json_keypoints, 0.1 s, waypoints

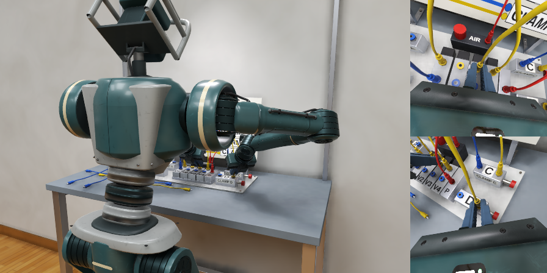R 503 -103 75, 56 47 -69, 65 -76 0, 10. L 557 86 76, 74 0 -67, 1 -100 2, 10. Base. Camera -675 -526 462, 89 42 -19, 42 -91 -1
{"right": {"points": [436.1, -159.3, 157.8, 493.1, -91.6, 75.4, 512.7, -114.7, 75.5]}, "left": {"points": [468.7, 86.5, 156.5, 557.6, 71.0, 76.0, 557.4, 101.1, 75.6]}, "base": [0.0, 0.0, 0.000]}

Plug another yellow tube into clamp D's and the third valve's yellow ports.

{"right": {"points": [436.9, -159.5, 143.1, 496.3, -95.5, 60.1, 509.5, -111.0, 60.1]}, "left": {"points": [470.2, 86.2, 142.0, 558.3, 75.2, 60.7, 558.2, 95.7, 60.3]}, "base": [0.3, -0.1, 0.000]}
